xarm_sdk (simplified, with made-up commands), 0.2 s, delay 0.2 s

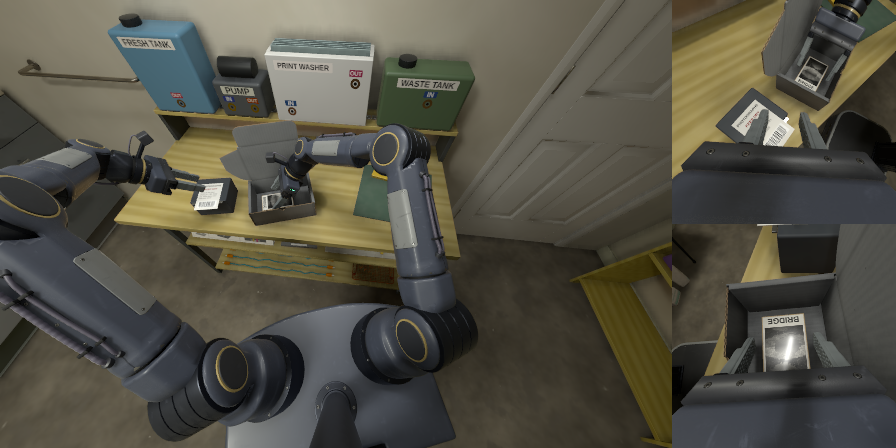R 585 90 55, -1 62 -78, 100 0 0, 83. L 584 298 173, 27 -62 -74, -90 -43 4, 44. Base. Camera 42 -13 673, 53 -11 -84, -21 -98 0
right.set_servo_cartesian([585.3, 90.4, 54.7, -179.8, -38.5, 90.1])
right.set_gripper_position(644)
left.set_servo_cartesian([584.1, 298.0, 172.7, 177.2, -42.4, -62.4])
left.set_gripper_position(339)
base.move(0.0, 0.0, 0.0)

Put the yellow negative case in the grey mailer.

right.set_servo_cartesian([580.3, 49.6, 122.9, -179.9, -38.4, 87.6])
left.set_servo_cartesian([584.0, 298.1, 172.8, 177.3, -42.3, -62.4])
base.move(0.1, -0.2, 0.0)
